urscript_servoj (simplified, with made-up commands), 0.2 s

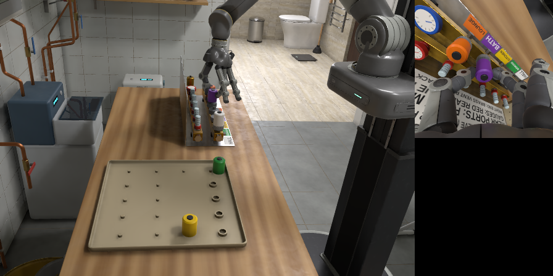R joints 79 51 36 99 -42 49 -164, 431 -419 120, 10 11 -99, -50 87 4, 30, tips 0 -28 175, 30 108 171, 0 26 178, -30 96 176. Torso joints 891. Base. Camera 891 944 677, -28 -84 -47, -96 28 6
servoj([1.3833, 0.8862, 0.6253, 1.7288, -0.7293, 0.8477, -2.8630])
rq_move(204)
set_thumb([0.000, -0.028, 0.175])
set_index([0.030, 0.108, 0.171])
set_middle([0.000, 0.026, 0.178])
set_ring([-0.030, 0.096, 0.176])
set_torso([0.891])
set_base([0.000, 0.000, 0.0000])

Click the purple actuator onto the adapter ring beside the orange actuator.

servoj([1.3854, 0.8984, 0.6290, 1.7274, -0.7437, 0.8410, -2.8499])
rq_move(229)
set_thumb([0.000, -0.003, 0.165])
set_index([0.030, 0.108, 0.170])
set_middle([0.000, -0.011, 0.160])
set_base([0.000, 0.000, -0.0004])
